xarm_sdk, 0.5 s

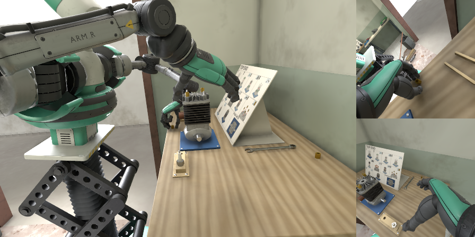R 420 -206 251, -8 57 -82, 99 15 1, 96, tips 15 -17 120, 21 111 121, 4 111 122, -13 112 119, -28 109 99. L 308 255 15, 0 0 -100, 97 -24 0, 24, tips 15 -27 125, 24 -67 125, 7 -66 125, -10 -40 66, -21 -39 60. Base. Camera 374 -680 347, -4 95 -30, 100 1 -9
right.set_servo_cartesian([419.7, -205.9, 250.8, 179.6, -35.0, 98.6])
right.set_gripper_position(850)
right.move_thumb(15.3, -17.3, 120.2)
right.move_index(20.9, 110.9, 121.2)
right.move_middle(3.9, 111.4, 122.4)
right.move_ring(-13.1, 111.6, 118.8)
right.move_little(-27.8, 109.2, 98.7)
left.set_servo_cartesian([308.2, 255.0, 14.9, 180.0, 0.2, 76.3])
left.set_gripper_position(211)
left.move_thumb(15.4, -27.5, 124.6)
left.move_index(23.7, -66.6, 125.3)
left.move_middle(6.6, -66.1, 125.4)
left.move_ring(-10.3, -39.7, 66.4)
left.move_little(-21.1, -38.8, 59.9)
base.move(0.0, 0.0, 0.0)

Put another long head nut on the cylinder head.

right.set_servo_cartesian([419.8, -205.6, 250.7, 179.7, -35.0, 98.6])
right.move_thumb(15.2, -17.5, 119.9)
right.move_index(21.1, 111.5, 120.7)
right.move_middle(4.2, 110.8, 123.1)
right.move_little(-28.0, 109.6, 99.3)
left.set_servo_cartesian([307.4, 255.3, 13.7, 180.0, 0.3, 76.5])
left.set_gripper_position(109)
left.move_thumb(15.4, -33.1, 124.6)
left.move_index(23.7, -61.0, 125.3)
left.move_middle(6.6, -61.1, 125.4)
left.move_ring(-10.4, -39.9, 66.3)
left.move_little(-20.6, -38.6, 60.0)
